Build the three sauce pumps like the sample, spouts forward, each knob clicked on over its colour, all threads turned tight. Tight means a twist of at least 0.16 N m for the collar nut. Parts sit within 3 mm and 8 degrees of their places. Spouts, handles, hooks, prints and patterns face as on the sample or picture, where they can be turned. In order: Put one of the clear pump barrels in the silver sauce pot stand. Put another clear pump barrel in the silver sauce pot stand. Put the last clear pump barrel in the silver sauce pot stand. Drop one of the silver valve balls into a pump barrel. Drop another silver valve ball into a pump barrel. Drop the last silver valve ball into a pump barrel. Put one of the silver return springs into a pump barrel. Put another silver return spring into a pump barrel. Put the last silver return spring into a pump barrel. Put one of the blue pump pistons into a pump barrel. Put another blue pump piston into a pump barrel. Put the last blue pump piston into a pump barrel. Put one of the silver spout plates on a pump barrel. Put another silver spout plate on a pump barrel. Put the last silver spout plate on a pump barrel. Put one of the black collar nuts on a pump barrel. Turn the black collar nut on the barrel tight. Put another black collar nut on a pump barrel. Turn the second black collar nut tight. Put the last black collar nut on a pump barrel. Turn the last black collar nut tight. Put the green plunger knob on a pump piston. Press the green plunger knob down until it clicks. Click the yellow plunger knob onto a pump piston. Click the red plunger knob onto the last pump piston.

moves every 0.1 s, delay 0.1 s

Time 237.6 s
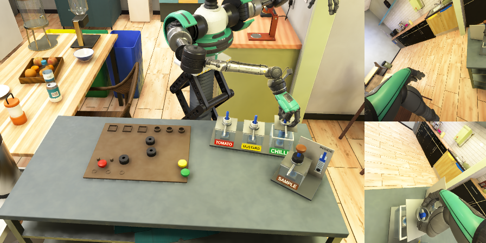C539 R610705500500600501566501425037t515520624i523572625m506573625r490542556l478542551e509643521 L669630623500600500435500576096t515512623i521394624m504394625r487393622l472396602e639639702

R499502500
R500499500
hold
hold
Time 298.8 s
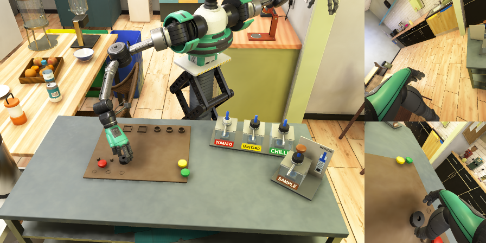C539 R433731478499600499559500419066t515506624i524587626m506587626r490540566l478539560e423666577 L669630623500600499435501576096t515512623i521394624m504394625r487393622l472396602e639639702

R499503500
R500501500
hold
hold
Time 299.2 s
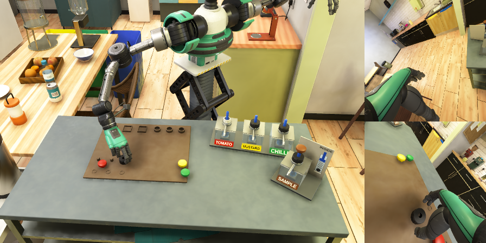C539 R433733478499600499559500419066t515506624i524587626m506587626r490540566l478539560e423666577 L669630623500600500435500576096t515512623i521394624m504394625r487393622l472396602e639639702

R500505500t500504500i500499500m500497500
R499510500t500505500i500497500m500495500
R499512500t500505500m500495500
R500511500t500505500i500497500m500495500
R500509501t500504500i500496500m500495500
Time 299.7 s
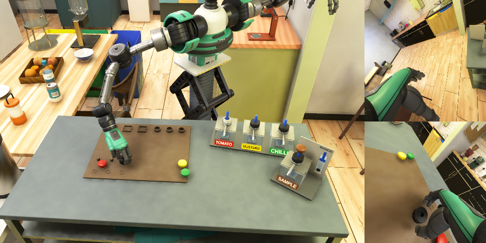C539 R432736478499600500559500419059t515510624i524585626m506583626r490540566l478539560e424667577 L669630623500600500435500576096t515512623i521394624m504394625r487393622l472396602e639639702

R500506500t500504500m500495500
Rt500504500i500496500m500494500
Rt500504500i500495500m500494500
Rt500504500i500494500m500494500
